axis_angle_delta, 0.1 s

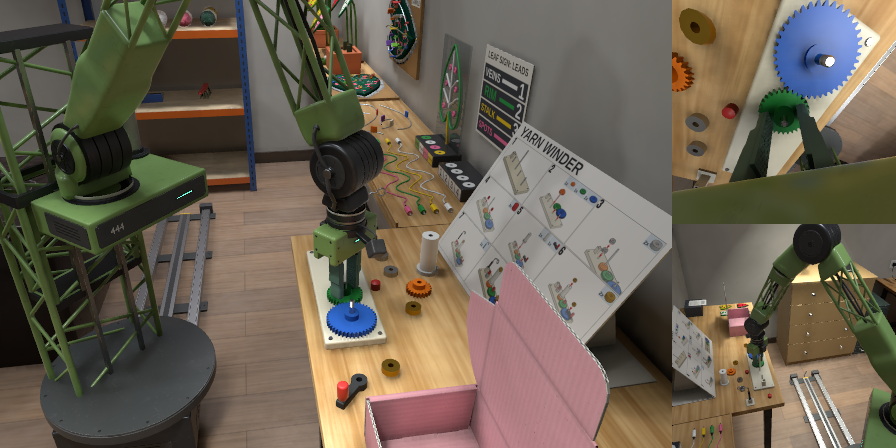R 753 -39 28, 0 0 -100, -16 -99 0, 32. Base. Camera 1128 -697 580, -45 75 -48, 86 51 0

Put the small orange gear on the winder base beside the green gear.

position: 0.0 0.0 0.3; gripper: 3.8
